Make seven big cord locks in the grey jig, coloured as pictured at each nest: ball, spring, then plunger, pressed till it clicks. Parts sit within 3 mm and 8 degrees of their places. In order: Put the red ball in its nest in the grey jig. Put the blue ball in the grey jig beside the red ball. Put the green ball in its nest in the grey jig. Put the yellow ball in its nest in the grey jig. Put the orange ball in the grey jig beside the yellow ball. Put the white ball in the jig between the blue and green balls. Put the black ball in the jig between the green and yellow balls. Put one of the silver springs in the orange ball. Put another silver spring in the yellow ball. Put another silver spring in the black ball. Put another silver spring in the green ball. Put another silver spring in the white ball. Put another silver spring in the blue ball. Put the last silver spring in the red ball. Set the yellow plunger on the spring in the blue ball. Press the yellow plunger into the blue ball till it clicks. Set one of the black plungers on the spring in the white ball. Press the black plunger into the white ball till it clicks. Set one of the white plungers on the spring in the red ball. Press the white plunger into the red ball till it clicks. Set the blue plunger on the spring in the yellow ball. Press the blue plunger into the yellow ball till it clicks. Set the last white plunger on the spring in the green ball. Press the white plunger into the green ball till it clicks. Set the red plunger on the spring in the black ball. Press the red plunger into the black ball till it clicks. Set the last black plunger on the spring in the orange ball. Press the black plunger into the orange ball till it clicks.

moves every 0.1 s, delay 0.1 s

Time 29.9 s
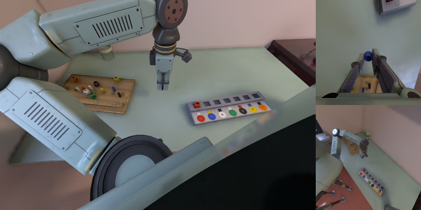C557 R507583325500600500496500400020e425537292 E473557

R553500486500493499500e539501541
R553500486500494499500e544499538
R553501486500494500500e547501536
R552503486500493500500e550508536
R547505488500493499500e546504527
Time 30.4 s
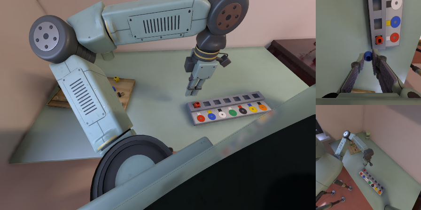C557 R538583317499600500509500400020e452538317 E473557

R542507488500493499500e541504521
R529506492500495499500e529506515
R518505495500496499500e519509511
R508502499e508505505
hold
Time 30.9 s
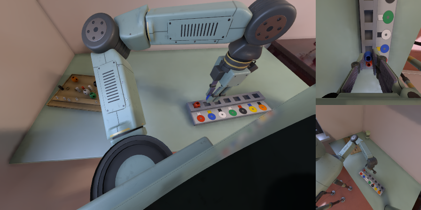C557 R554586313500600500518500402020e465540324 E473557

hold
hold
R499508500
R499516500
R499519500
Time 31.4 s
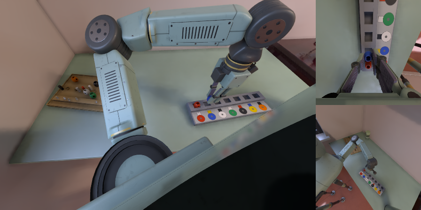C557 R554588313500600500519500402020e466541325 E473557

R500516500
R500512500
R500508500
R500504500
hold
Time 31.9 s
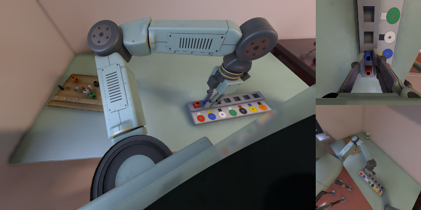C557 R554595313500600500519500402020e465544326 E473557

hold
R500500500500500500514
hold
hold
hold
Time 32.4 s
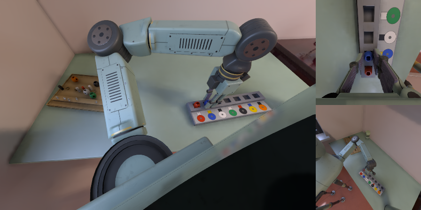C557 R554595313500600500519500402034e465544326 E473557

R500499500
R500493500
R499486500
R495479500500501500500
R489477501500503500500
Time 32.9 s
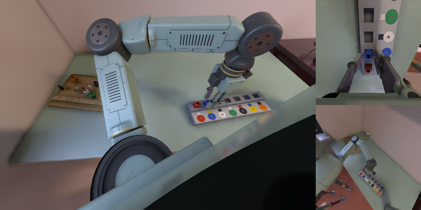C557 R554591313500600500519500402035e465543325 E473557

R478485503500506500500
R465494504500508501500
R453499505500509501500
R445500506500510500500e447516478
R441500506500510500500e443509467
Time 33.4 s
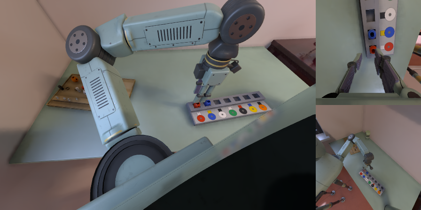C557 R538586314500600500506500400034e453545321 E473557

R440501506500510501500e443501457
R441500505500509501500e447499451
R441500506500509501500e451502448
R441500506499509501500e457499444
R441500506499510501500e463495439
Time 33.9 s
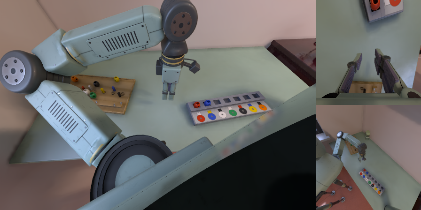C557 R507586317501600501489501401035e424548299 E473557

R442500506500510501500e470497440
R442500506500509501500e475502444
R441500507500509501500e480502446
R440500506500509501500e486499447
R442500506500509501500e491498452
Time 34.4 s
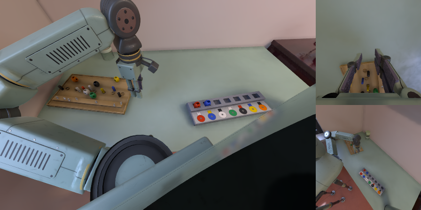C557 R476586320501600500472500404035e409549268 E473557

R442500507500509501500e495495457
R442500507500510501500e496499463
R442500506500510501500e499497468
R441503506500509501500e500499474
R442505507500509501500e502495477
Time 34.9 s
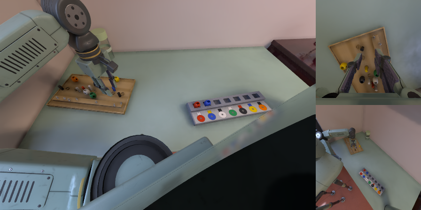C557 R446586323501600500456500410035e406549247 E473557

R446510507501510501500e500502483
R455512506501509501500e498508491
R468511505500507501500
R480508503500505501500
R492504502500503501500
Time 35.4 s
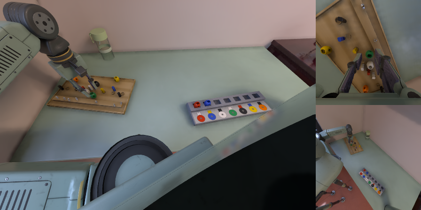C557 R423591325501600500443500418035e405551239 E473557

hold
hold
hold
hold
R500505500500499500500
R500510500
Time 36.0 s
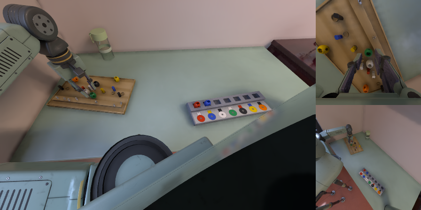C557 R421591326500600500442500419035e405552240 E473557

R500513500500499500500
R500513501
R500511500
R500508500
R500504500
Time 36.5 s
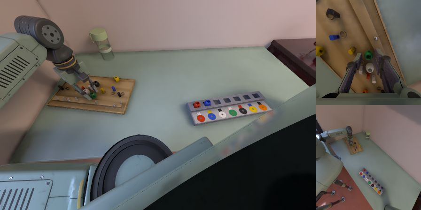C557 R421597326500600500443500418035e404554239 E473557

hold
hold
hold
R500500500501500500487
hold
hold
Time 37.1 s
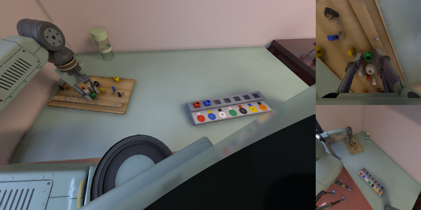C557 R421598326500600501443500418029e404555239 E473557

hold
hold
hold
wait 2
R500492500
R500484500
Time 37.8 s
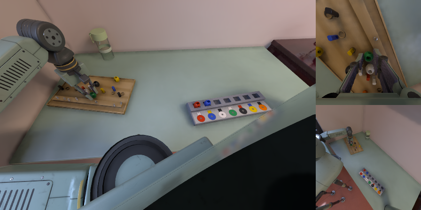C557 R421598326500600501443500418025e404555239 E473557

R501474500
R504470499
R512471499499502500500
R523478499499503500500
R536489499500504500500
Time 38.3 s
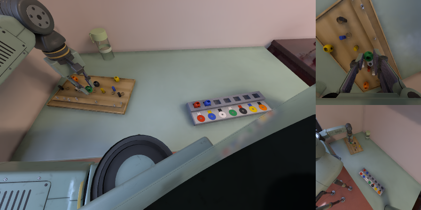C557 R423586326500600500442500418025e406549240 E473557

R546496497500505500500
R553500496500505499500
R555500497500505499500e504489516
R555500497500505499500e506486519
R557500497500505499500e508484523
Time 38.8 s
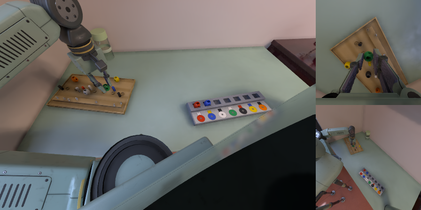C557 R447583324499600501436500423025e407544246 E473557

R556501496500504499500
R557501497500505499500
R556500497500505499500e508498541
R557500497499505499500e510501548
R556500497500505499500e514504553
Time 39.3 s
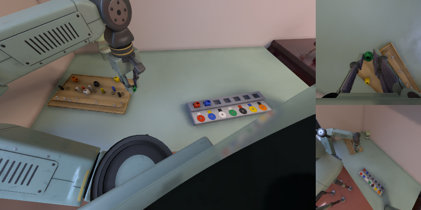C557 R476583323499600501429500429025e412537261 E473557

R557500497500505499500e519500553
R557500497500505499500e523503556
R556500497500505499500e529500553
R556501497500505499500e534503554
R556500497500504499500e539501550
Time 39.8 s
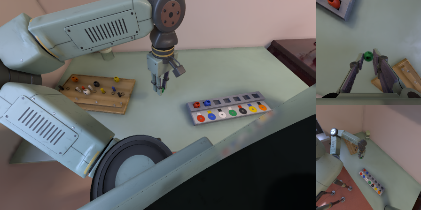C557 R506583321500600500423500436025e423537289 E473557

R556500497500504499500e544505550
R557500497500505500500e548500544
R557500497500505500500e551502541
R556500497501505499500e552504536
R556500497501505499500e553501529
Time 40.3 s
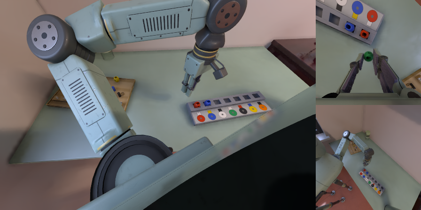C557 R535583320499600500418499442025e446537313 E473557

R555501497500505499500e553498522
R556501497500505499500e556507523
R555502497500505499500e556510519
R551505498500505499500e551507513
R542507498501504499500
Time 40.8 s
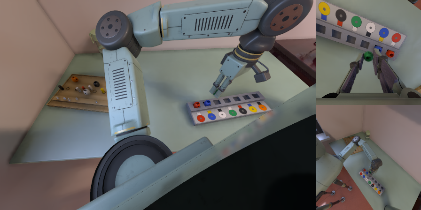C557 R564584318499600499413499450025e476540327 E473557

R531506498501503499500
R519504500501503499500
R508502501
hold
hold
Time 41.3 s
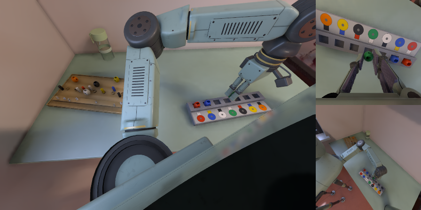C557 R578586317500600500411500455025e490541328 E473557

hold
R500508501500503500500
R500516501500506500500
R500519501
R500516500
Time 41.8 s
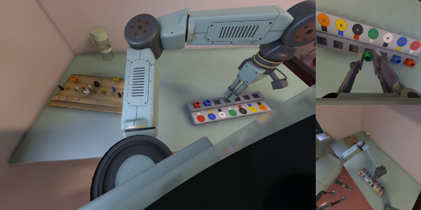C557 R579590317500600501409500459025e490542329 E473557

R500512500
R500508500
hold
hold
R500500500
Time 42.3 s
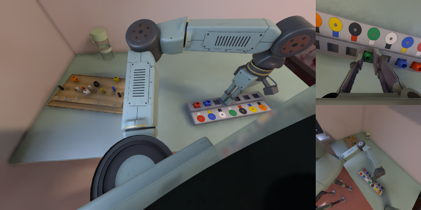C557 R579595317500600500408500460025e490545330 E473557

hold
R500500500500500500510
R500500500500500500508
hold
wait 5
R500499500
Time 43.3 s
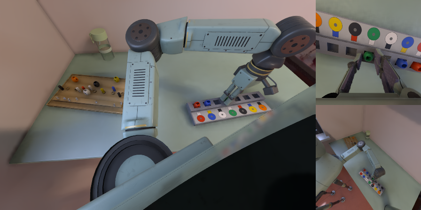C557 R579595317500600500408500460033e490545330 E473557

R500493500
R499486500
R496479501
R491477503500498500500
R480484506500496500500
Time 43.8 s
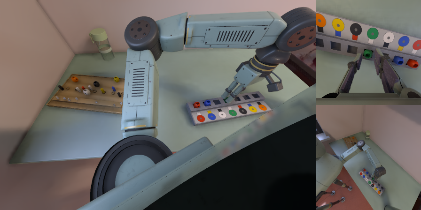C557 R578590317500600500408500460033e489543329 E473557

R468493508500495500500
R456499512500494500500
R449500514499494500500
R447501514499494501500
R446501514500494501500
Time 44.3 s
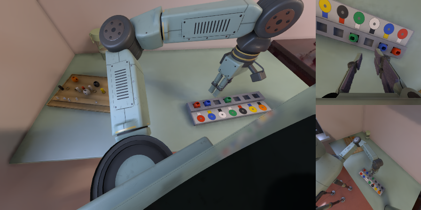C557 R560586322501600500413501452033e471543327 E473557

R446500514500494501500
R446500515500494501500
R446500515500494501500
R445500515500494500500e454505471
R446500515500494501500e456497465
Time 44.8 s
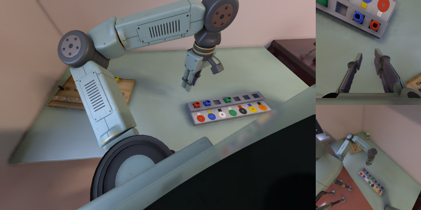C557 R532586330500600500418501442033e445548317 E473557

R445500515500494501500e461499465
R447500515499494501500e466498465
R445500515500494500500e468496461
R445499515500494501500e472499464
R446500514500494501500e476503468
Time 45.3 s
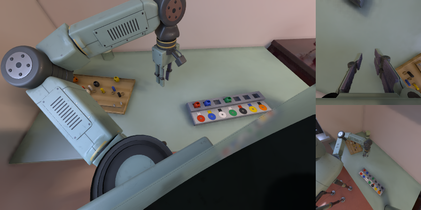C557 R503586337501600500425500434033e424547298 E473557

R447500515500494501500e481495466
R445500515500494500500e483494466
R446499514500494500500
R446501515500494501500
R447503515500494501500
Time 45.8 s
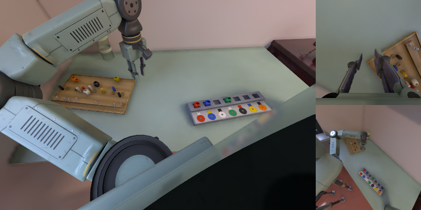C557 R475586345501600500433500426033e414548282 E473557

R447505515500494501500e493495478
R452510513501494501500e496492480
R458512511501494501500
R471511509501496500500
R481508506500497501500
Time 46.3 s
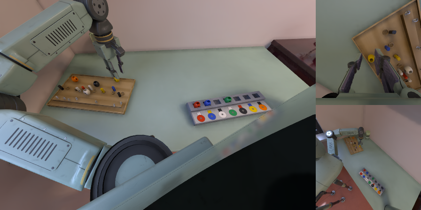C557 R449589352500600500441500419033e410548272 E473557

R493504502500498501500
R499501501
hold
R500500500
R500501500
R500505500
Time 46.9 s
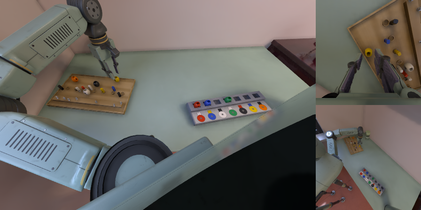C557 R444591353500600500444500417033e409549272 E473557

R500509500
R500513499
R501514499
R500512500
R500507501
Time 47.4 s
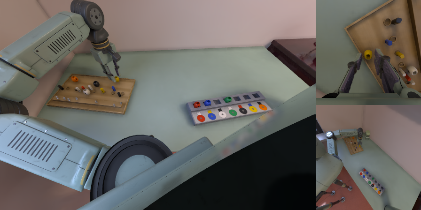C557 R444596353500600500444500417033e409552271 E473557

R500504500
hold
hold
hold
R500500500500500500483
hold
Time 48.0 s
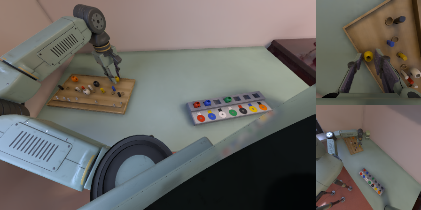C557 R444598353500600500444500417033e408553271 E473557

hold
hold
hold
hold
hold
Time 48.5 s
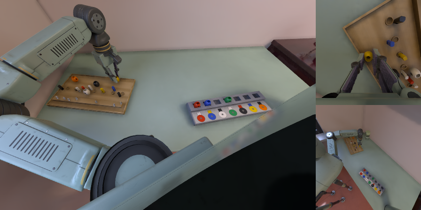C557 R444598353500600500444500417021e408553271 E473557

hold
R500492500
R500484500
R501474500
R503469499500499500500
R512472497500497500500
